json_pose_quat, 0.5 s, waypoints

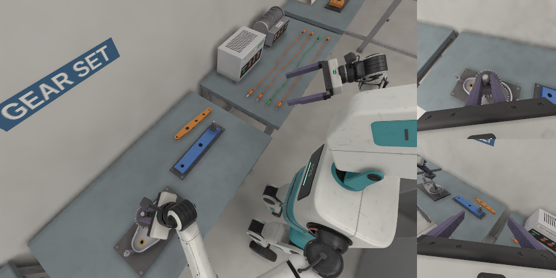R 330 -272 363, 80 27 -54, 37 -92 8, 128. L 594 398 194, 60 22 -77, 36 -93 1, 22. Base. Camera 339 367 922, 25 -43 -87, -87 -49 -1
{"right": {"position": [0.330, -0.272, 0.363], "rotation": [0.056, -0.856, -0.188, -0.478], "gripper": 0.128}, "left": {"position": [0.594, 0.398, 0.194], "rotation": [0.059, -0.924, -0.172, -0.336], "gripper": 0.022}, "base": [0.000, 0.000, 0.000]}

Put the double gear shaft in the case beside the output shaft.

{"right": {"position": [0.329, -0.273, 0.363]}, "left": {"position": [0.586, 0.433, 0.131], "rotation": [0.072, -0.919, -0.198, -0.334], "gripper": 0.000}}
